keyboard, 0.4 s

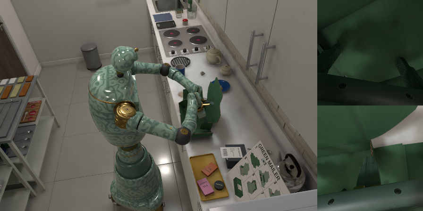R 207 1184 1167, 38 92 3, 8 0 -100, 0. L 155 1259 1316, 1 100 -1, -59 0 -80, 110. Base. Camera 1273, -6 66 75, 100 8 0

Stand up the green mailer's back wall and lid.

R> a18 f4 s1
